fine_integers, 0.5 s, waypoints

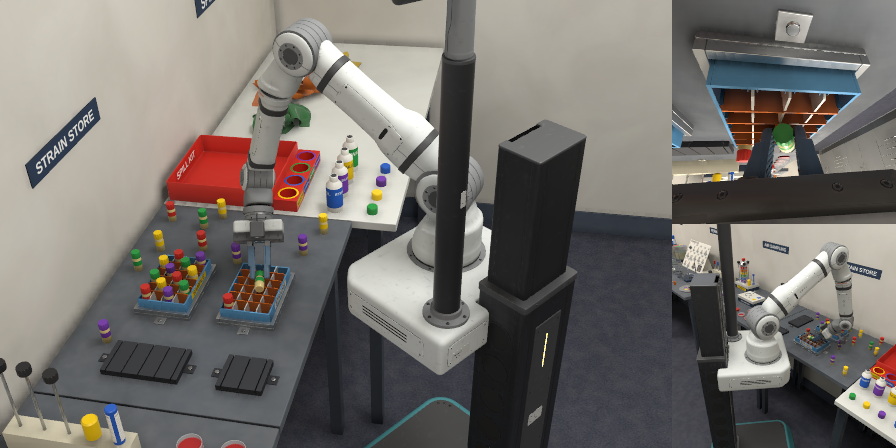R 380 264 61, -54 45 -71, -65 -76 0, 21. Base. Camera -846 1051 1190, 63 -52 -57, -66 -75 -4
38047,26411,6087,-25229,9217,10336,2097,0,0,0

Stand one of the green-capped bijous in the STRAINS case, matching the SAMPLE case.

38318,26171,10324,-25570,8986,9745,1239,1,0,1
